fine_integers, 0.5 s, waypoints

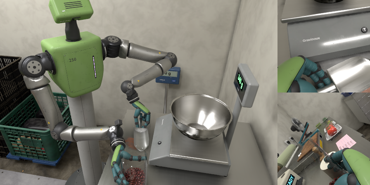R 665 -89 81, 96 23 -17, 23 -97 0, 96, tips 15 -33 111, 21 105 124, 4 94 125, -12 95 121, -28 102 103. L 422 141 23, 28 -44 -85, -69 -71 14, 10, tips 15 -32 124, 23 -60 125, 7 -54 125, -9 -40 63, -21 -39 57. Camera 1098 -410 775, -67 53 -53, 62 78 0
66504,-8896,8064,-22755,-2681,-19237,9600,1482,-3290,11060,2067,10491,12440,412,9376,12522,-1237,9450,12127,-2836,10226,10345,42204,14090,2312,25665,-9768,6253,1020,1511,-3210,12420,2331,-6027,12482,664,-5433,12514,-946,-4015,6302,-2083,-3932,5675

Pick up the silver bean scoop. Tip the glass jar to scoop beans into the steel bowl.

66475,-8910,8044,-22755,-2669,-19233,9228,1582,-273,12412,2066,8456,12886,415,8193,12435,-1234,8771,12181,-2841,10325,10331,42221,13982,2435,25677,-9724,6238,0,1540,-4123,12160,2332,-5532,12384,622,-4955,12287,-1043,-4018,5828,-2080,-3991,5336
